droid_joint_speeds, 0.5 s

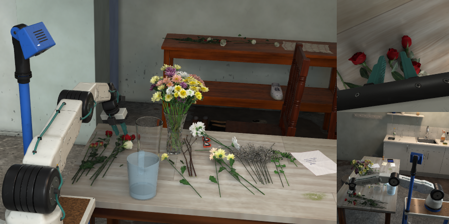R joints -88 73 35 -18 56 17, 320 875 44, 26 27 -93, 95 -22 20, 32. Camera 707 -1250 1000, -8 93 -37, 99 10 3

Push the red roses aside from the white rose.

[0.01, 0.14, -0.17, 0.01, 0.03, -0.03, 0.71]
